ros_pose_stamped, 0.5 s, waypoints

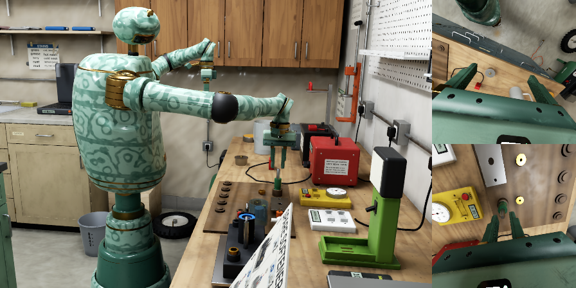R 556 -123 126, 0 0 -100, -99 13 0, 24. L 309 341 310, 0 0 -100, 0 100 0, 110. Base. Camera 276 -1489 542, 4 97 -24, 100 -4 1
right_pose: {position: {x: 0.5564, y: -0.1234, z: 0.1258}, orientation: {x: 0.658, y: -0.753, z: -0.001, w: 0.001}}
right_gripper: {position: 0.0241}
left_pose: {position: {x: 0.3089, y: 0.3409, z: 0.3097}, orientation: {x: 0.001, y: -1.000, z: 0.000, w: 0.000}}
left_gripper: {position: 0.1100}
base: {forward: 0.0000, left: 0.0000, turn_left: 0.000}

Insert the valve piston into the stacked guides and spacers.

right_pose: {position: {x: 0.5603, y: -0.1229, z: 0.0940}, orientation: {x: 0.657, y: -0.753, z: 0.001, w: -0.001}}
right_gripper: {position: 0.0223}
left_pose: {position: {x: 0.3095, y: 0.3405, z: 0.3093}, orientation: {x: 0.001, y: -1.000, z: 0.000, w: 0.000}}
base: {forward: -0.0001, left: -0.0001, turn_left: -0.001}
